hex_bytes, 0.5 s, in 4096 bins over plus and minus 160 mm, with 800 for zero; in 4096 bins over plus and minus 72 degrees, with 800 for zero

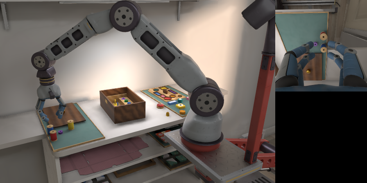R -372 487 995, 1 100 1, -87 1 -49, 37, tips 18 -27 146, 18 26 147, -18 26 146, -18 -26 146. Base. Camera 601, 0 35 94, 100 0 0

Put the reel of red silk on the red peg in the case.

81386C9998037FF81DB55800800800800800800800800800800800800800800800
